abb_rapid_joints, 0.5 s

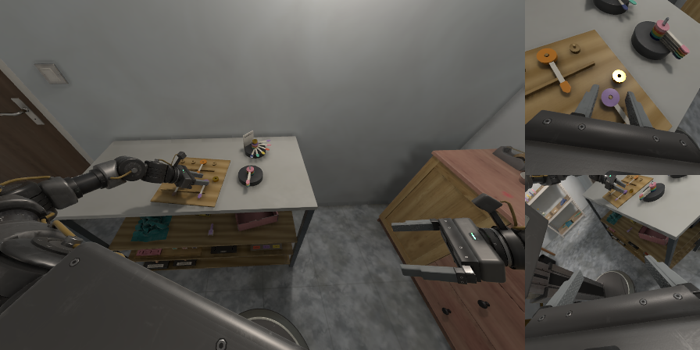R joints 52 65 -39 131 -62 28 -95, 381 -203 247, -6 83 -56, 97 -9 -24, 110. L joints 17 73 -33 97 -32 0 -115, 536 476 45, 63 -36 -68, -49 -87 0, 48. Torso joints 752. Camera 125 29 630, 65 25 -72, 36 -93 0
T_ROB_R: MoveAbsJ [52.2,64.7,-38.6,130.8,-62.1,27.6,-95.5], vmax, fine, tool0;
T_ROB_R: g_MoveTo 110.0;
T_ROB_L: MoveAbsJ [16.8,72.6,-33.2,96.9,-32.3,-0.3,-115.1], vmax, fine, tool0;
T_ROB_L: g_MoveTo 48.1;
Set_torso [752.2];

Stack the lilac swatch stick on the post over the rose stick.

T_ROB_L: MoveAbsJ [16.7,70.9,-33.9,94.9,-31.6,-0.2,-116.9], vmax, fine, tool0;
T_ROB_L: g_MoveTo 44.8;
